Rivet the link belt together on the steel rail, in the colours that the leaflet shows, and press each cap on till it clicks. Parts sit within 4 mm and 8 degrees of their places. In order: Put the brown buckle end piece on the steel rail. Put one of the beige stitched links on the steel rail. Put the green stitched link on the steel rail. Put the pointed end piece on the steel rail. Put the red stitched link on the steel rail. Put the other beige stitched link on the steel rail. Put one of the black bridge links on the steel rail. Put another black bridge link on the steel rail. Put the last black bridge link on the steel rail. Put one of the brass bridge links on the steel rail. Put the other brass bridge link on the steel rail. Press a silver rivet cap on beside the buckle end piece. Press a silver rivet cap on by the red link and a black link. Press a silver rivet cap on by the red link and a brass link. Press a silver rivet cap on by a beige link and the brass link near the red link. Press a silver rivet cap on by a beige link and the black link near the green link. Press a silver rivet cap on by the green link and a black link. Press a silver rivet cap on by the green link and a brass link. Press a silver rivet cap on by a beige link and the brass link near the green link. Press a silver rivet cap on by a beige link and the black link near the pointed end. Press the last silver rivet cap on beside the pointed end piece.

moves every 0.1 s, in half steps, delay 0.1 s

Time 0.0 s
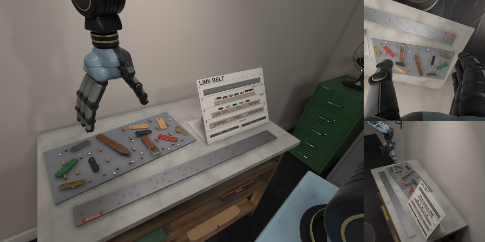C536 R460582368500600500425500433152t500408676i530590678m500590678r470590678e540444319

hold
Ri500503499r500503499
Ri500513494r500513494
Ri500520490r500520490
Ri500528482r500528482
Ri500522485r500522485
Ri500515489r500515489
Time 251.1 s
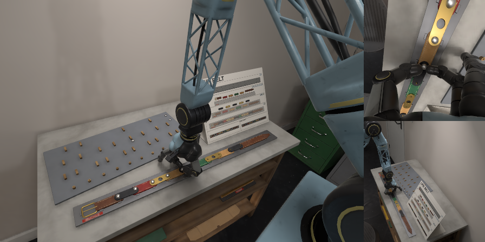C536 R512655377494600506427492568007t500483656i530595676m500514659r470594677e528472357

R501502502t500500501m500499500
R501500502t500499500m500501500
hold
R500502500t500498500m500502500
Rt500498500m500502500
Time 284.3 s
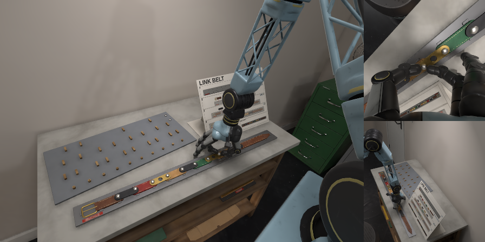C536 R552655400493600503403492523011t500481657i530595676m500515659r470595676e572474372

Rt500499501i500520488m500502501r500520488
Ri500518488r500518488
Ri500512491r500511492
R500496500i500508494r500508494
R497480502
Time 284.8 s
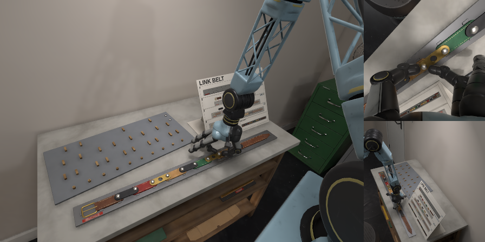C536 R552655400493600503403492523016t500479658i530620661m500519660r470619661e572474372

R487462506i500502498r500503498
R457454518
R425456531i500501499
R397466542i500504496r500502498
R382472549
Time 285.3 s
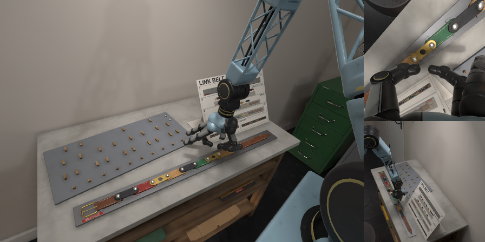C536 R541645405493600503403492523017t500479658i530621660m500519660r470622659e567468366

R376478555499500498500i500504496
R377482560i500504496r500503497
R381490566
R390494577
R406502594500500500500
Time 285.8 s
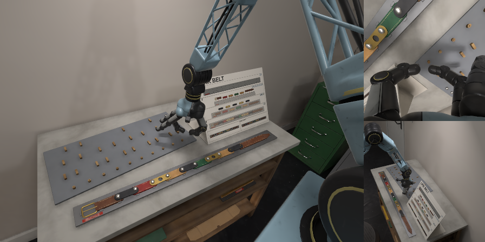C536 R510641420494600502403494523017t500479658i530622660m500519660r470622659e550475370

R422508609
R447518622500500500500
R469526626
R489532616
R500534597
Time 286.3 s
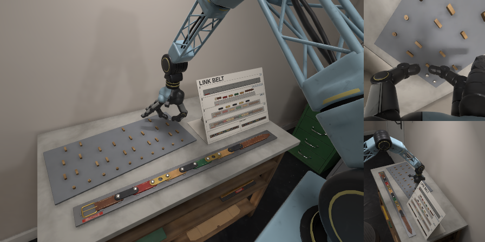C536 R495644446495600500403495523017t500479658i530622660m500519660r470622659e545491380

R504534569
R503532541
R502520518
hold
hold
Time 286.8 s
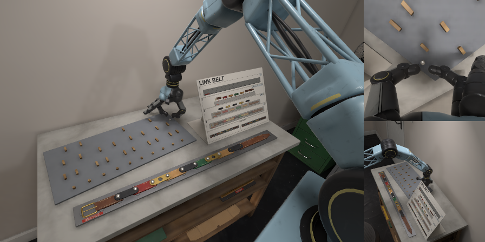C536 R495652462495600501403495523017t500479658i530622660m500519660r470622659e545505388

hold
hold
R500504500
R500508500
R500510500
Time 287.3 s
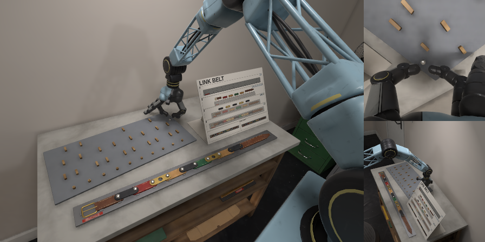C536 R496653462494600501403494523017t500479658i530622660m500519660r470622659e544505388

R502510499
R502510499
R499510498
R499508498
R500508500
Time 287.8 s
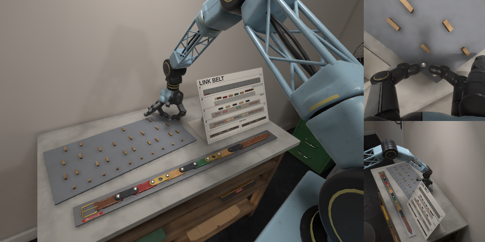C536 R496655462494600501403494523017t500479658i530622660m500519660r470622659e544506389

R500510500
R500510500
R500510500
R500508500
R500506500
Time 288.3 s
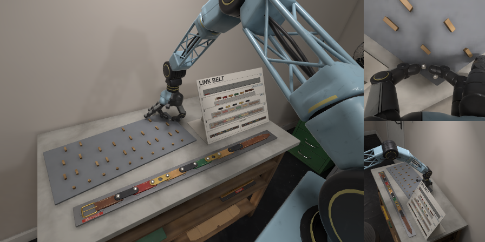C536 R496657462494600501403494523017t500479658i530622660m500519660r470622659e544508390

hold
R500500500
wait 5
Rt500503500i500503497m500496500r500503498
Rt500505500m500495500
Rm500495500
Rt500504500m500495500
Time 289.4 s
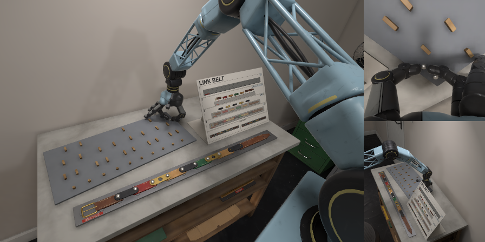C536 R496658462494600501403494523009t500482658i530621660m500515660r470624657e544508390

Rt500503500m500495500
Rt500499500m500499499
Rt500501498i500502498m500496497r500497502
Ri500499501m500495497r500494506
R500494500t500503498i500497502r500493506
R500480500i500497502r500493505
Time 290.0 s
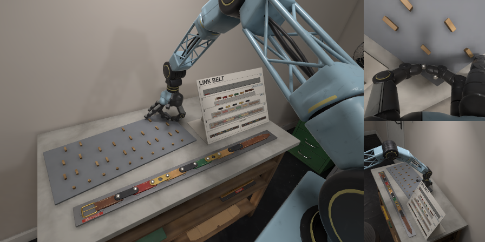C536 R496658462494600501403494523006t500483657i530620661m500513659r470622659e544508390

R500468500i500497502r500492506
R499460498t500504498i500493505m500494497r500492506
R499468498t500505498i500492506r500492505
R500484500i500492505m500493497r500492505
Ri500492505r500492505
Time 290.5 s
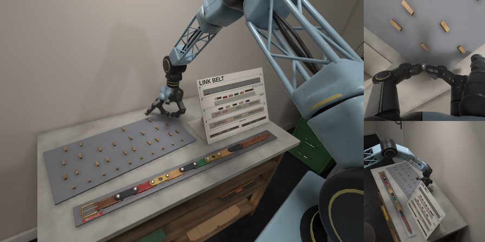C536 R496650462494600502403494523006t500483658i530611668m500512660r470609669e545503388

Ri500492505r500492505
Ri500492505r500492505
R501492490
R503484475
R504474450502498499500
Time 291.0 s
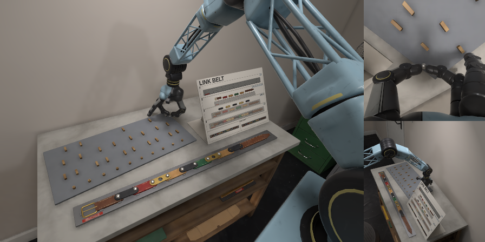C536 R496649461494600501403494523006t500483658i530601674m500512660r470599675e545501386

R505474423500492500500
R509476399500484500500
R516478383500472500500
R526480377499462498500
R537484379497456499500
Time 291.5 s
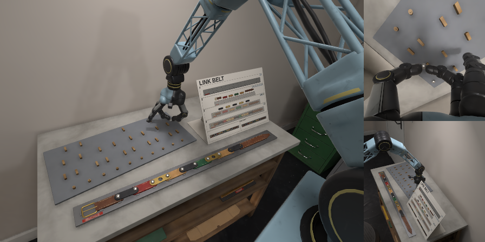C536 R498643438494600502401494508006t500483658i530600674m500512660r470598675e548483376

R549490388497450499500
R562492396497446499500
R573494410497442499500
R587498428496440498500
R597502448496440498500
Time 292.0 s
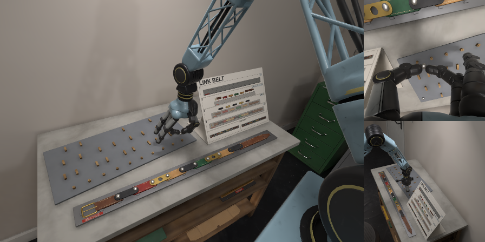C536 R513641411494600499408495462006t500483658i530600674m500512660r470598675e561472369

R604506462497440499500
R611508477497440499500
R615512491497440499500
R614516503499442498500
R615522512500444500500
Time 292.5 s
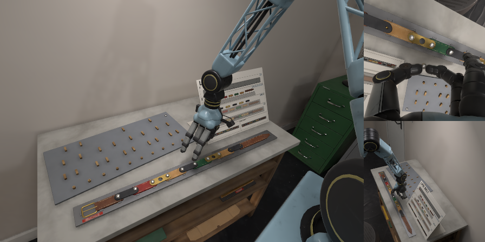C536 R540643404497600496440495420006t500483658i530600674m500512660r470598675e585472369

R605526516499448498500
R593530516499456498500
R568530514500466500500
R546530509500480500500
R524524504
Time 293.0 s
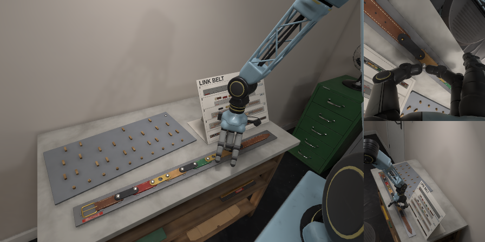C536 R562649407499600494474494404006t500483658i530600674m500512660r470598675e601477371

R507512500
R500502500
hold
hold
hold
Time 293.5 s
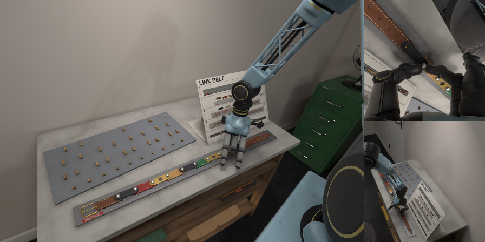C536 R565652407499600494477494403006t500483658i530600674m500512660r470598675e603480373

R499502498503500501500
R500504500
R500506500
R500506500
R500508500
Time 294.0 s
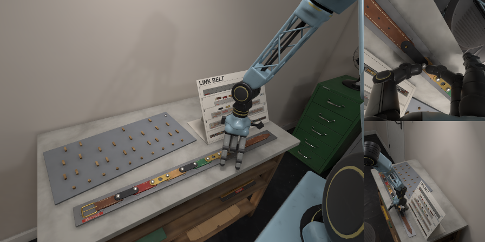C536 R565653407499600496477495403006t500483658i530600674m500512660r470598675e601480373

hold
R500502500
hold
hold
R500504500
R500508500
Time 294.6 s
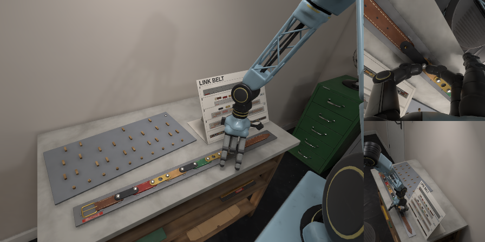C536 R565654407499600496477495403006t500483658i530600674m500512660r470598675e601481374

R500510500
R500512500
hold
R500510500
hold
R500510500498500501500
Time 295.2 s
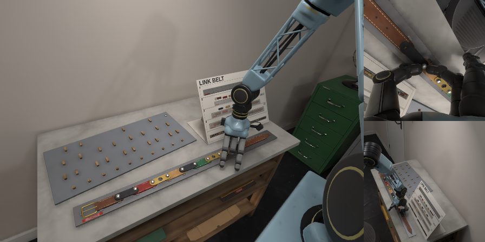C536 R565655407499600496477496403006t500483657i530600674m500513659r470598675e601481374

hold
hold
R499504498t500504498i500499500m500494498
R499502498t500501500m500498500
R500502500t500499500i500501500m500501500
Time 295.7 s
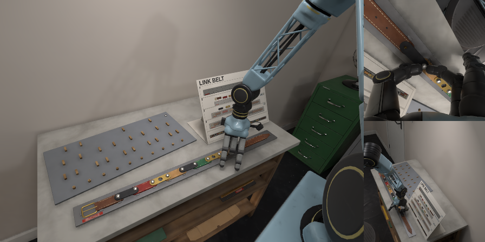C536 R565655407498600495477495403006t500483657i530599675m500513659r470598675e602481374

Ri500501500
Rt500498500
Rm500502500
R499500498t500496500m500504500
Rt500496500m500505500
R500500500t500496500m500503500
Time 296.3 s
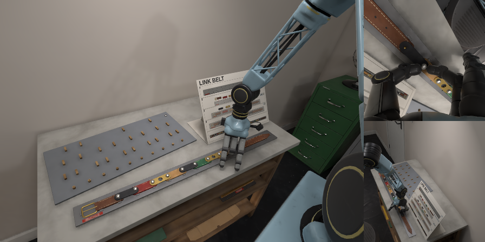C536 R565655407498600495477495403011t500481657i530600675m500516659r470598675e602481374

Rt500499500i500508495r500509495
Ri500513492m500501501r500515491
Ri500514491r500516490
R500496500i500513490r500514490
R499480498t500500501i500511492r500512491
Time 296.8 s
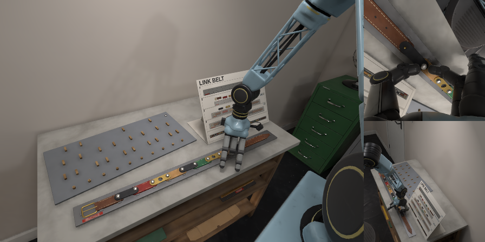C536 R565655407498600495477495403016t500479657i530612667m500518660r470612667e602481375

R493460493i500510492r500510492
R472448471i500507494
R444448450r500503497
R413456442i500501499
R391466451i500504496
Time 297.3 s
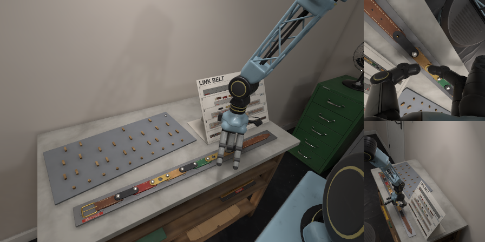C536 R557644401498600496477495403016t500479658i530621660m500518660r470623658e599473368

R376476473i500505496r500504497
R369482496
R368488520r500503497
R372492541i500501499
R381496562
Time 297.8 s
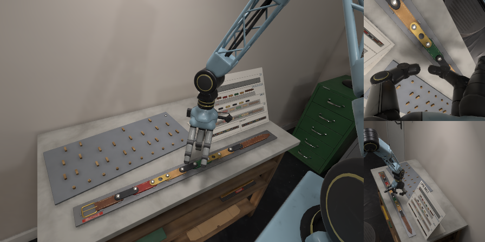C536 R525639398499600495477495403016t500479658i530625657m500518660r470625657e579470368

R389498575e457550544
R398502589e461558546
R409506599e462564548
R421508610e465570546
R432510617e468574547
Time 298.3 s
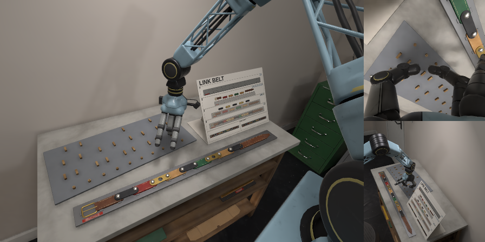C536 R499639420499600494477494403016t500479658i530625657m500518660r470625657e567484380

R448514623e472580546
R460518627e471584544
R474522630e476588541
R487526629e475592539
R502530618e483586532
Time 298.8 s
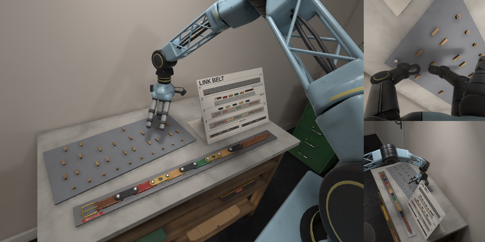C536 R488643452499600493477493403016t500479658i530625657m500518660r470625657e560505392

R510534598504500500500e487580527
R511534569
R507530541
R505518518
hold
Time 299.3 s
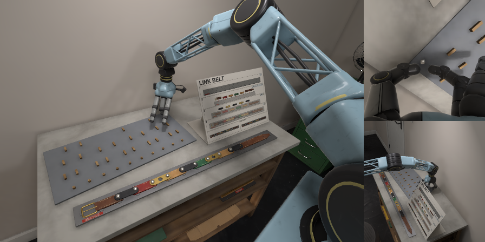C536 R489651471499600494477494403016t500479658i530625657m500518660r470625657e556525398

hold
R500500500
R500502500
R500504500
R499508498
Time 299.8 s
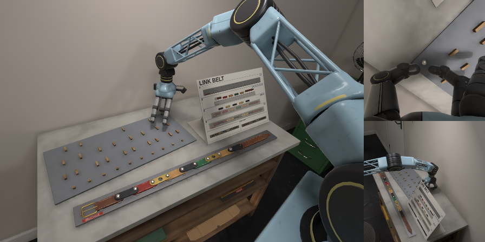C536 R490652471499600495477495403016t500479658i530625657m500518660r470625657e556525398

R499510498
R499510498
R499510498
R499510498
R499510498
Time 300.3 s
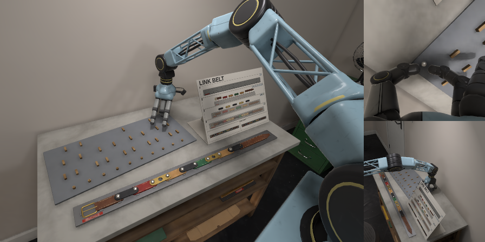C536 R489655471499600495477495403016t500479658i530625657m500518660r470625657e556527399

R502508499
R502508499
R500510500
R498510501
R500510500
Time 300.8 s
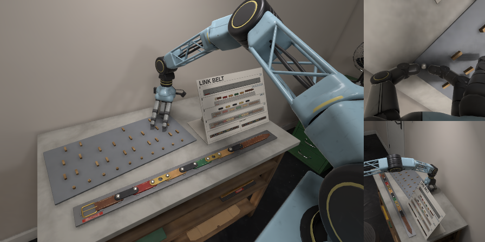C536 R489657471499600495477495403016t500479658i530625657m500518660r470625657e555528399

hold
hold
R500500500
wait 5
Rt500503500m500497500
Rt500505500m500495500
hold
Rt500504500m500495500
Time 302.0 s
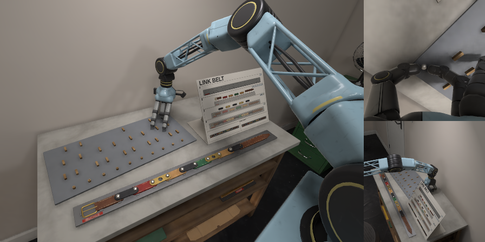C536 R489658471499600495477495403010t500482658i530625657m500515660r470625657e555529399

Rt500504500m500495500
Rt500499499m500499499
Rt500501498i500497502m500496497r500497503
Ri500494505r500493506
R500492500t500503499i500493506m500495498r500493506
R500480500i500492506r500492506
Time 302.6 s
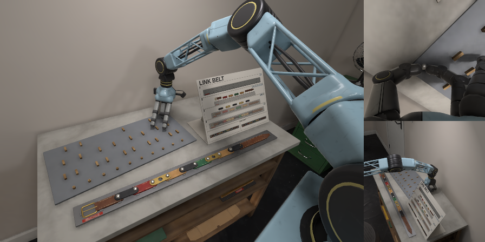C536 R489658471499600495477495403007t500483657i530621660m500513659r470621660e555528399

R500468500t500504499i500492506m500495498r500492506
R500460500t500505498i500492506m500493497r500492506
R500468500498500501500i500492505r500492505
R501484497i500492505m500492496r500492505
Rt500505497i500492505r500492505
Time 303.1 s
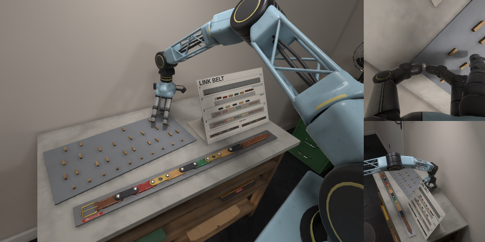C536 R489650471498600495477495403006t500483658i530609669m500513660r470609669e557524398

Ri500492505r500492505
Ri500492505r500492504
R500494493
R499484477
R500476452r500496502
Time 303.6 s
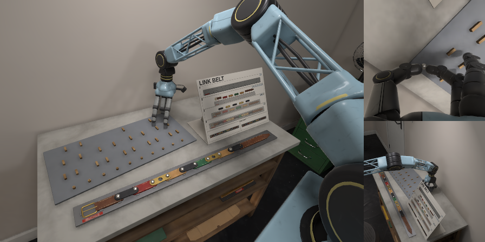C536 R489650470498600495477494403006t500483658i530599675m500513660r470598675e557521397

R501476423
R503478401
R508478383
R516480376
R524484373
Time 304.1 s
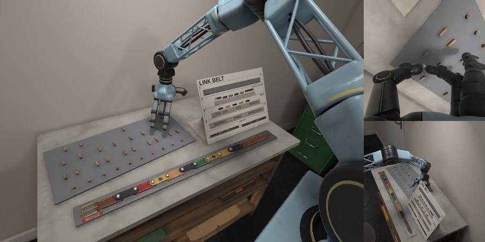C536 R490644447498600496477495403006t500483658i530598675m500513660r470595676e561501390

R534486374
R546488378e525428458
R559490384e531434459
R574492393e532438458
R586494405499500498500e538442459
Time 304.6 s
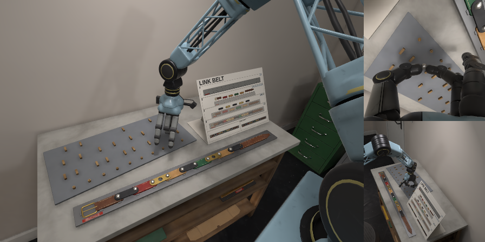C536 R499641418498600496477496403006t500483658i530598675m500513660r470595676e565485380

R600496419e546450461
R611500436
R621502456
R627504476
R629506494
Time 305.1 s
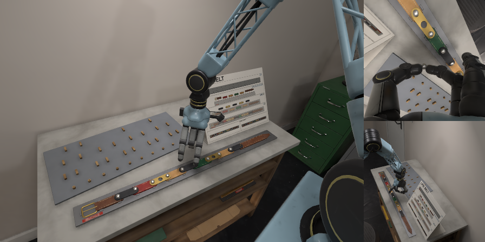C536 R525640399498600496477496403006t500483658i530598675m500513660r470595676e577472370

R628510511
R626512526499500498500
R623518540
R616522552
R604526555
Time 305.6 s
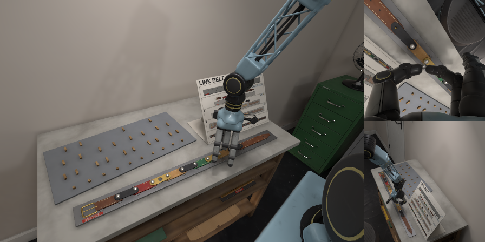C536 R561644404499600496477495403006t500483658i530598675m500513660r470595676e603474367

R585528555
R561532544
R537532528501500497500
R519524514
R505512504
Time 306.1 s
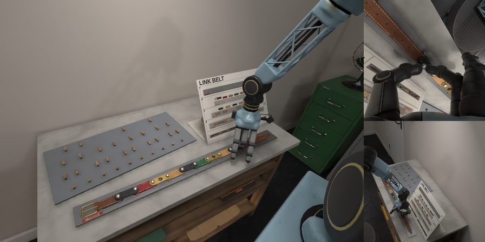C536 R578651415499600495477495403006t500483658i530598675m500513660r470595676e613482371

hold
hold
hold
hold
hold
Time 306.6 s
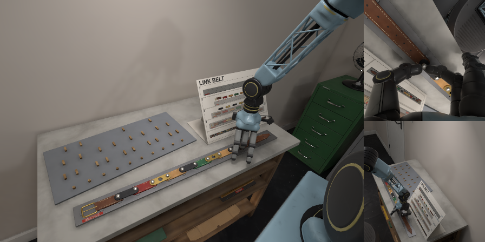C536 R578652415500600495477496403006t500483658i530598675m500513660r470595676e612482371

R500502500
R500504500501500502500
R500506500
R500506500
R497508499
R497508499
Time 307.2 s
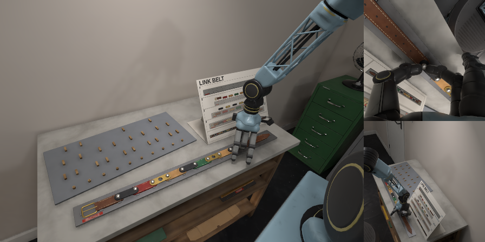C536 R578654415499600496477496403006t500483658i530598675m500513660r470595676e612483372

hold
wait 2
R500504500
R500508500
R500510500
R500512500
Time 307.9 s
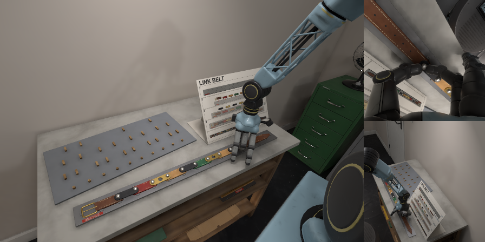C536 R578655415499600496477496403007t500483658i530598675m500513660r470595676e612484373

R500512500
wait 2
R500504500t500502499m500496499
R499500498t500500501m500499500
Rt500499500m500501500
hold
Rt500498500m500502500
Rt500498500m500502500
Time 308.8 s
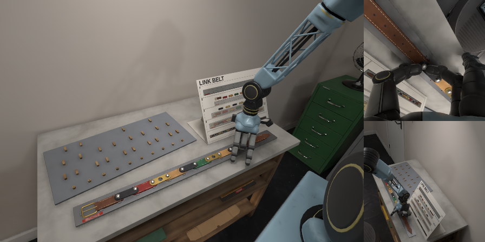C536 R578655415499600496477496403009t500482657i530598675m500515659r470595676e612484373

Rt500494500i500502499m500506500r500502499
Rt500491500i500514492m500509500r500516492
Ri500520487m500509501r500520488
Rt500494501i500518487r500521486
Ri500513489r500512491
Ri500509493m500502500r500511491
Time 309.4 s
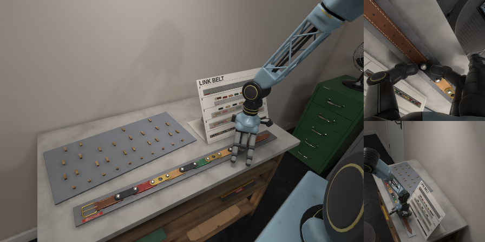C536 R578655415499600496477496403027t500474657i530615665m500524660r470611668e612484373

R500496500t500500501i500506495m500501500r500508494
R500482500t500497500i500503497m500503500r500505496
R502462499t500494500m500507500r500505496
R504436495t500491501i500503497m500510501r500504496
R507416488t500492501i500503497
